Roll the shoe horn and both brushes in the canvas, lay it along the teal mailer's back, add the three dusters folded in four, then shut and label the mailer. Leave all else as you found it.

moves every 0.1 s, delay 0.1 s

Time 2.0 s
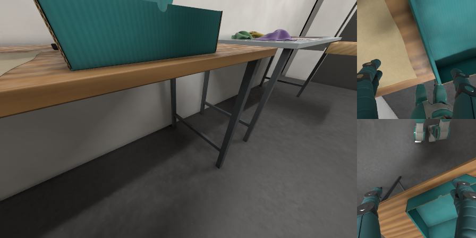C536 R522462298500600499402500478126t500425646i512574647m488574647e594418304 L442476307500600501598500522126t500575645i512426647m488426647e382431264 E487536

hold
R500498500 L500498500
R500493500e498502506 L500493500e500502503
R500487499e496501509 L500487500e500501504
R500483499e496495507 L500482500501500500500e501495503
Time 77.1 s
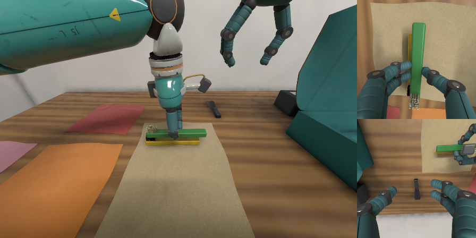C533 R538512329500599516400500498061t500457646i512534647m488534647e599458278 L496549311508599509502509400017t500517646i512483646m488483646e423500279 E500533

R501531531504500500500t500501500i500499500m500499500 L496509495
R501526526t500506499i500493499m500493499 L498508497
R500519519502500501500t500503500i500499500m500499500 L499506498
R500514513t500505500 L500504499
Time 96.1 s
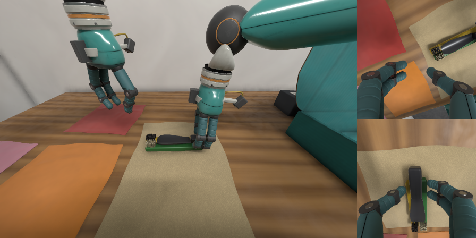C533 R514556312488599500502500400039t500471645i512527647m488527647e587483282 L463531316500600508588504452036t500527645i512474646m488474647e399485274 E500533

R505467515502500496500
R508471528504500492500
R509481538505500492500
R509491538504500494500
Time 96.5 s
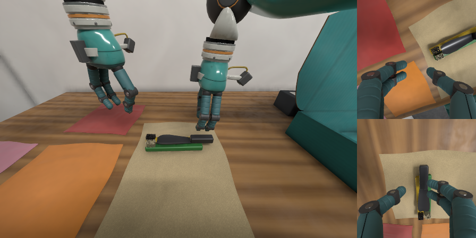C533 R517542321495600504502504400039t500471645i512528647m488527647e583475284 L463531316500600508588504452036t500527645i512474646m488474647e399485275 E500533

R506497524502500496500
R503499508
hold
R500500500
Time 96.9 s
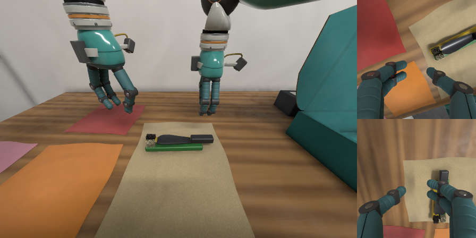C533 R519541329500600506503506400039t500471645i512528647m488527647e580474285 L463531316499600508588504452036t500527645i512474646m488474647e399485274 E500533

Rt500504500i500496500m500496500 Lt500496500i500503500m500504500
Rt500503500i500498500m500498500 L500500501500497500500t500497500i500502500m500503500
Rt500507499i500495499m500495499 L501501502500494500500i500503500m500503500
R500501501t500501500i500499500m500499500 L502501503500490499500t500497499i500503499m500503499
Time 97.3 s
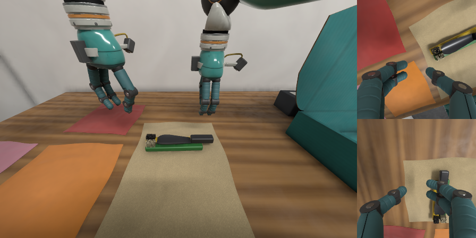C533 R519541330500600507503507400034t500474645i512525647m488525647e581474285 L463531316499600508589504455031t500525645i512476646m488476647e400485275 E500533

R500501502t500506499i500495499m500495499 L503502504500487499500t500492498i500507499m500506499
R500501502499501500500t500500501i500499500m500499500 L503503505499484499500t500498500i500501500m500502500
Rt500504499i500497499m500497499 L504503506499482499500t500495499i500504499m500504499
R500501502t500498501i500500501m500500501 L504503506500481499500t500504502i500497501m500497501
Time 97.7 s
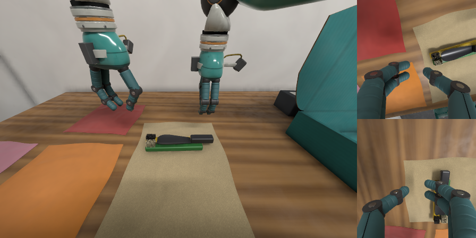C533 R519542330500600506502506400027t500478645i512522646m488522646e580474285 L464532318499600507597503475023t500520644i512480646m488480646e402487276 E500533

R500502502 L504504506500481499500t500503501
R500502501i500501501m500501501 L504505506500481499500t500504501m500497501
R500502501499500500500t500499500 L504504506500481498500
R500503502 L505504506500481498500
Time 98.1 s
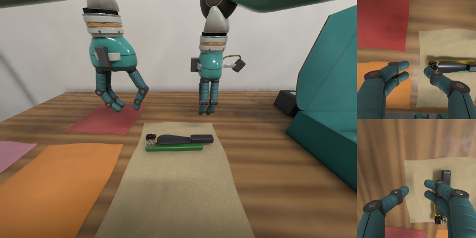C533 R519542331500600506502506400029t500477646i512522647m488522647e579475285 L466534321499600507600501504028t500523645i512478647m488478647e405488277 E500533

R500503502 L505505506500481499500
R500503501 L505506506499481499500
R500503501499500500500 L505505506499481499500
R500503501 L505505506500481499500
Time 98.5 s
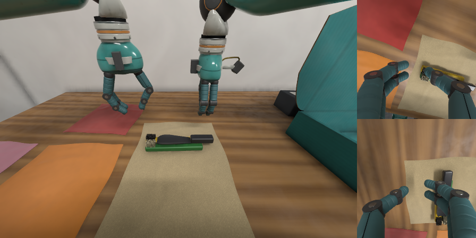C533 R519544332500600505502505400029t500476646i512522647m488522647e578476286 L468536324499600505594499533029t500524645i512478647m488478647e409490278 E500533

R500503501 L505506506500481499500
R500504501 L505506506500481499500
R500504501 L506506506500481499500
R500504501499500500500 L506507506500482499500
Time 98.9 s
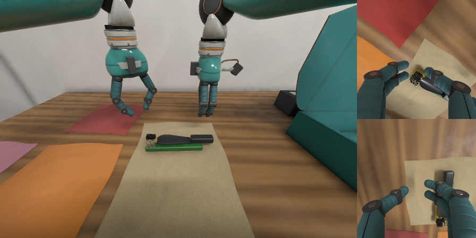C533 R519545332500600504502504400029t500476646i512523647m488522647e578476286 L470539326500600505580497560029t500524645i512478647m488478647e413493279 E500533

R500504502 L505507506499482499500e511508501
R500505502 L506508506499481499500
R501505501499500500500 L506508506499481500500
R501505501 L507509506499481500500
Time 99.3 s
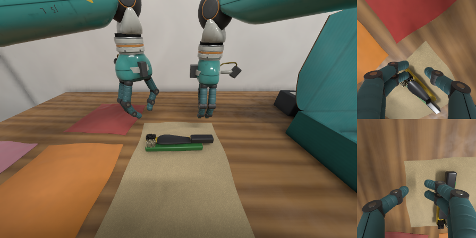C533 R519547333500600503502503400029t500476646i512523647m488522647e577478286 L473542329500600503560497580029t500524645i512478647m488478647e417495279 E500533

R500505501 L507509506499481500500
R500506501 L507509506500481500500
R501507501499500500500 L508510506500481499500
R501507501 L507511506499481499500
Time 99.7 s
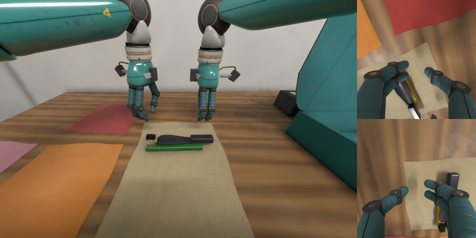C533 R519549333500600502502502400029t500476646i512523647m488522647e576479286 L475546331499600502538499593029t500524645i512478647m488478647e422497280 E500533

R501507501 L507511506499482500500
R501507501 L507509506500484500500
R501506500499500500500 L506508505500486500500
R500504500 L504507504499489500500
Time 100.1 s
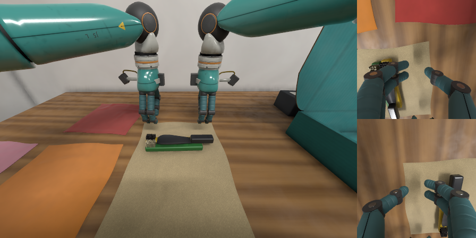C533 R520553333500600501502501400029t500476646i512523647m488522647e575481285 L479551334500600501508500600029t500524645i512478647m488478647e428499280 E500533

R500503500 L503505502499492500500
L502502501500496500500
hold
hold
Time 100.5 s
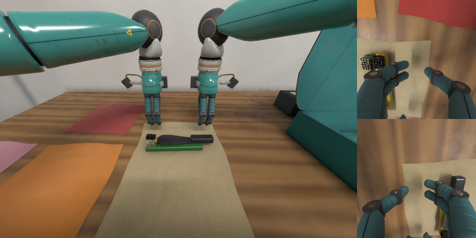C533 R520554333500600500502500400029t500476646i512523647m488522647e575481285 L480552335500600500498500600029t500524645i512478647m488478647e430499280 E500533

R500503501 L500503500
R500506501 L499506500
R500510500 L499510500
R501512500 L500512500501500499500
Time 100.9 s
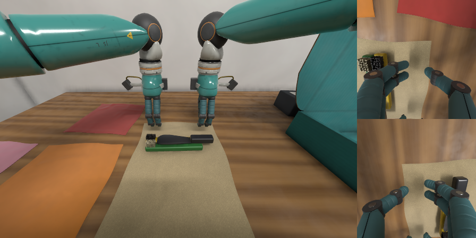C533 R520556334500600500502500400029t500476646i512523647m488522647e574483285 L480555335500600500498500600029t500524645i512478647m488478647e430500280 E500533

R501511500 L500512500
R500508500 L499509500
R500504500
hold
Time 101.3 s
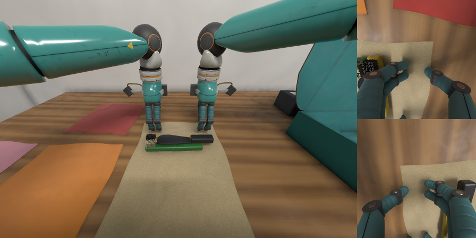C533 R520560333500600500502500400029t500476646i512523647m488522647e574485285 L480559335501600500498500600029t500524645i512478647m488478647e430502279 E500533

hold
L500500500
R500501500 L500501500
L500502500
R500502500
L500502500
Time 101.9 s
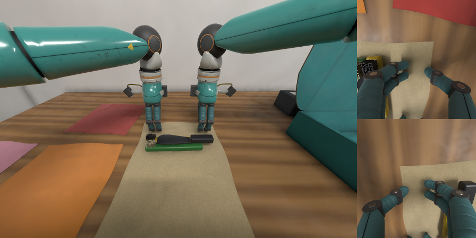C533 R520560333500600500502500400029t500476646i512523647m488522647e574485285 L480559335501600500498500600029t500524645i512478647m488478647e430502279 E500533

R500502500
L500502500
R500502500
R500502501
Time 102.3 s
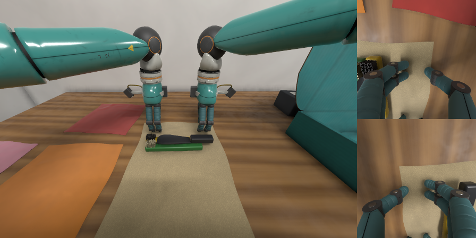C533 R520561334500600500502500400029t500476646i512523647m488522647e573485285 L480559335501600500498500600028t500524645i512478647m488478647e430502279 E500533

hold
hold
Rt500504500i500495500m500496500 Lt500496500i500504500m500504500
R500501499t500505500m500495500 L500502499t500495500i500505500m500505500
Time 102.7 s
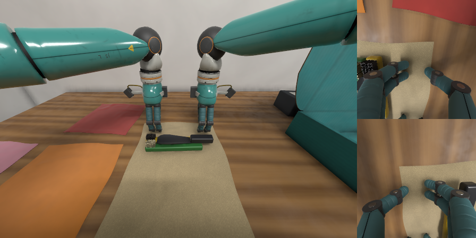C533 R520561334500600500502500400028t500477645i512522647m488522647e573486285 L480560335501600500498500600028t500523645i512478646m488478647e430502279 E500533

Rt500505500i500495500m500495500 L500502498
R500501499t500505500i500495500m500495500 L500501498t500495500i500505500m500505500
R500501499t500505500i500495500m500495500 L500501498t500496500i500504500m500505500
R500502498t500505500i500495500m500495500 Lt500496500i500505500m500505500
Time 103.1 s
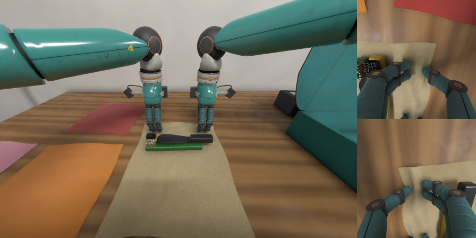C533 R520561333500600500502500400016t500483645i512516647m488517647e574486285 L480559334501600501498499600016t500517645i512484646m488484647e429503279 E500533

R501501498t500505500i500495500m500495500 L499502498t500496500i500505500m500505500
R501501498t500505500i500495500m500495500 L499502498t500496500i500505500m500505500
R501502498t500505500i500495500m500495500 L499502498t500496500i500504500m500505500
R500502498t500505500i500495500m500495500 L500502498t500496500i500504500m500505500
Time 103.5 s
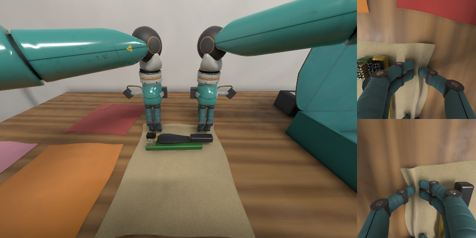C533 R520561332500600500502500400005t500489645i512511647m488511647e575486285 L480559334501600501498499600007t500513645i512489646m488489647e429503279 E500533

Rt500505500i500495500m500495500 L500502498t500496500i500504500m500505500
R501502499t500505500i500495500m500495500 Lt500496500i500504500m500505500
Rt500505500i500495500m500495500 Lt500496500i500504500m500505500
Rt500505500i500495500m500495500 Lt500496500i500504500m500505500
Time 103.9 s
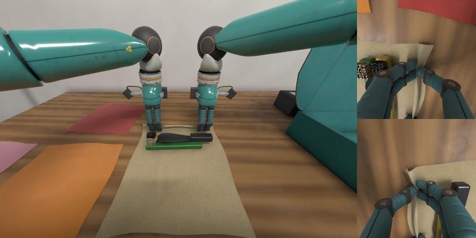C533 R520561331500600500502500400000t500493646i512507647m488507647e575486285 L480559333501600501498499600000t500508645i512493646m488494647e428503278 E500533

R501502500t500501500i500494500m500494500 Lt500496500i500505500m500505500
Rt500506497i500495498m500495498 Lt500495500i500505500m500505500
Rt500516492i500487494m500487494 Lt500499500i500506500m500502500
R501502501t500525486i500481490m500481490 Lt500490495i500508496m500509496
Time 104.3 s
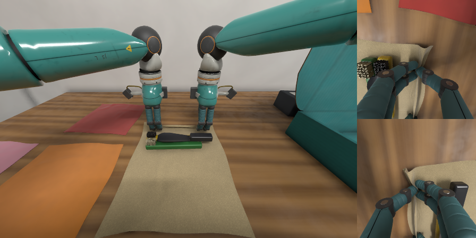C533 R520561331500600500502500400000t500494646i512505647m488505647e575486285 L480559333501600501498499600000t500508647i512495648m488495648e428503279 E500533

Rt500527484i500479489m500480489 Lt500480489i500516492m500517492
Rm500480489 Lt500473484i500520488m500522488
hold
Li500520489
L499502500
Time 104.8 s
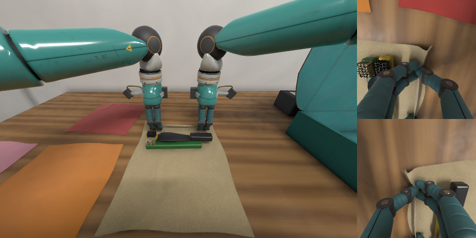C533 R520561331500600500502500400000t500494646i512505647m488504647e575486285 L480559333501600501498499600000t500507646i512496647m488497647e429503279 E500533

R501499500 L499500499
R501496499501500500500 L499497498501500500500
R501492497503500500500 L499493497503500500500
R501489496504500500500 L499490496504500501500
R501489495504501500500 L499489495504500501500
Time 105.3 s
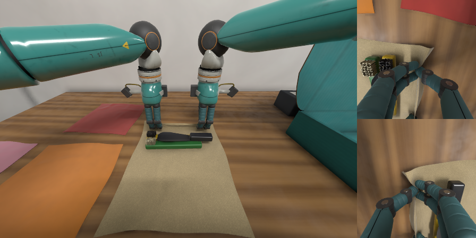C533 R520558330500600504502504400000t500494646i512505647m488504647e578484284 L480556332500600504499496600000t500507646i512496647m488497647e426503278 E500533

R501490495505501500500 L499490494504500501500
R500491494505500500500 L499492493505500500500
R501492493505500499500 L499493493505500500500
R501493492506500499500 L500494492505500500500
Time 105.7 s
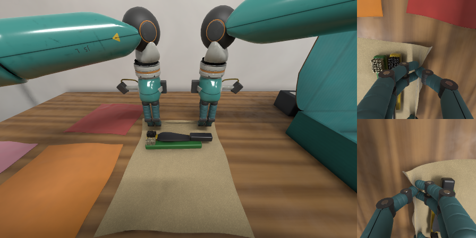C533 R520554328500599512501512401000t500494646i512505647m488504647e582481284 L480552329500599512499488599000t500507646i512496647m488497647e422504277 E500533

R501494492506500500500 L500494492506500500500
R501496492505500500500 L499495491506500500500
R501497492505500500500 L499497491505500500500
R501498491505500500500 L499498491505499500500
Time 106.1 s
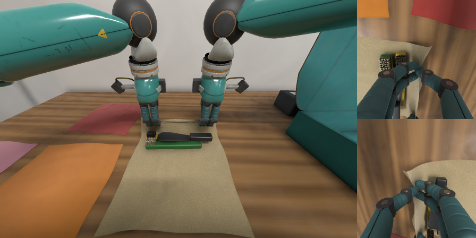C533 R520551324500598520502520402000t500494646i512505647m488504647e586480282 L480550325500598521499479598000t500507646i512496647m488497647e417505275 E500533

R501498490506500500500 L500498491505499501500
R501499489506500500500 L500499489505500501500
R501499489505500500500 L499500489505500500500
R501500489505500500500 L499501489505500500500
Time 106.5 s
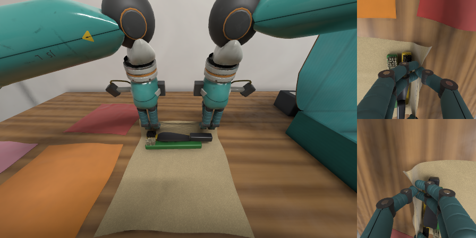C533 R520550320500596529502529404000t500495646i512505647m488504647e589480281 L480549321499596529498471596000t500507646i512496647m488497647e414507273 E500533

R501502490506500500500 L499501490506500500500
R501504490506501500500 L499503490506500500500
R501505490505501500500 L500505490505500500500
R501505490505500500500 L500505490505500500500
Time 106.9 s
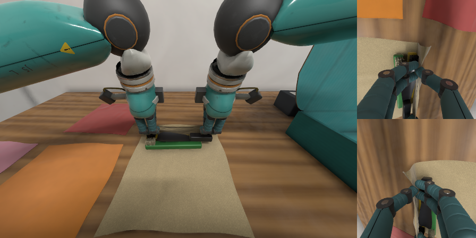C533 R520551315499593537501537407000t500495646i512505647m488504647e591482280 L481550317500593537499463593000t500507646i512496647m488497647e412509270 E500533

R502504491504500500500 L499504491504500500500
R501503493503500500500 L499502493503500500500
R501502496502500500500 L500502495502500501500e497498500
R501502498 Le498496502
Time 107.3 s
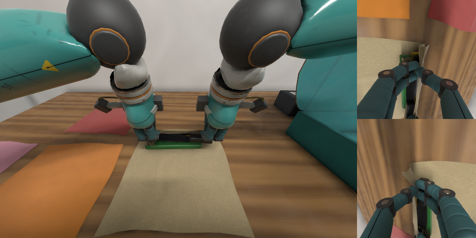C533 R520552312499591542501542409000t500495646i512505647m488504647e593483279 L481551314499591542499458591000t500507646i512496647m488497647e410510269 E500533

R501501499 L499501500
hold
hold
R500499500 L500499500t500475485m500520489
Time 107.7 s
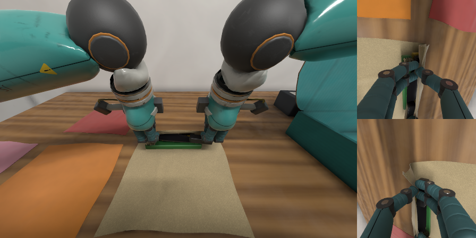C533 R520553312499591542501542409000t500495646i512505647m488504647e593484279 L481551313499591542499458591000t500507646i512496647m488497647e410510269 E500533

R500498500499500499500t500517490i500487493m500489493 L500497500499499500500t500484490i500512493m500512493
R499497500497500499500t500497497i500505498m500506498 L501496500497499500500t500503497i500494498m500494498
R498496500496500499500t500481499i500517499m500517499 L501495500496500500500t500518500i500483500m500484499
R499497500495500500500t500478500i500519499m500520500 L501496501495500499500t500521501i500480500m500481500
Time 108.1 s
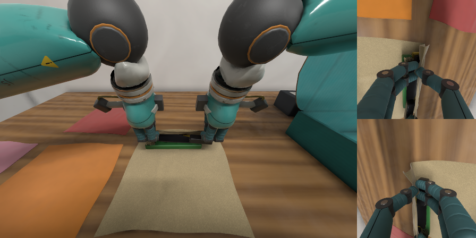C533 R520552312500592539502539408000t500494644i512507646m488506646e592483280 L481550313499592539498461592000t500507644i512494645m488495646e411509270 E500533

R499498500495500500500t500479501i500519500m500519501 L501498501494500499500t500519502i500481501m500479501
R499499501495500500500t500491501i500510501m500510501 L501499501494500500500t500509500i500489500m500488500
R499499502494500500500i500504500 L501499502495500500500t500502500i500495500m500494500
R500500502494500500500m500501500 L500500502495500500500i500499500
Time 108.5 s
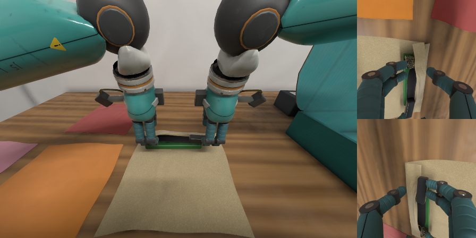C533 R519551312500595531502531405036t500472645i512526647m488526647e591481280 L481549314500595531498469595036t500528645i512474646m488474646e412508271 E500533

R500500502495500500500 L500500502495500500500
R499500502495500500500 L500499503495500500500
R499499503495500500500 L500499503495500500500
R500500503495500500500 L500500503495500500500
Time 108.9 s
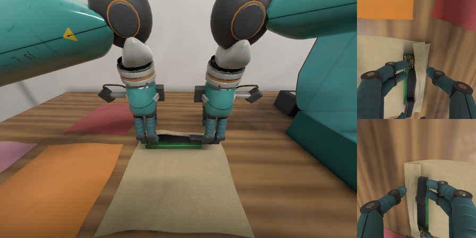C533 R519551313500597524502524403036t500473646i512526646m488526647e590481281 L481549314500597524498476597036t500527646i512474646m488474646e413507272 E500533

R501500502495500500500 L500501503496500500500
R500500502 L500500502497500500500
R500500502498500500500 L500500501498500500500
hold
